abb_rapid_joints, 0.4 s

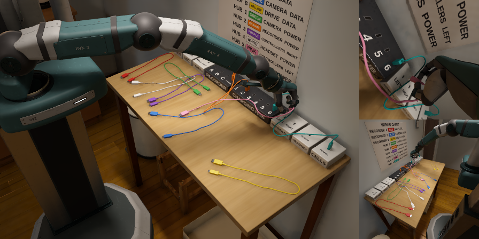R joints -66 81 42 13 -38, 389 721 79, 42 3 -91, -9 100 -1, 1, tips 18 35 107, 19 58 108, 6 45 63. Torso joints 699. Base. Camera 960 -44 897, -63 37 -68, 54 84 -5
MoveAbsJ [-66.1,80.9,42.3,13.5,-37.8], vmax, fine, tool0;
g_MoveTo 1.4;
Set_thumb [17.5,35.1,106.6];
Set_index [19.0,58.0,108.4];
Set_middle [6.2,45.0,62.5];
Set_torso [698.5];
Set_base [0.0,0.0,0.0];

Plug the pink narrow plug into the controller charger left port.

MoveAbsJ [-66.3,85.2,36.7,14.5,-37.8], vmax, fine, tool0;
g_MoveTo 0.0;
Set_thumb [19.7,52.0,96.5];
Set_index [22.0,42.0,98.2];
Set_middle [6.5,44.3,63.1];
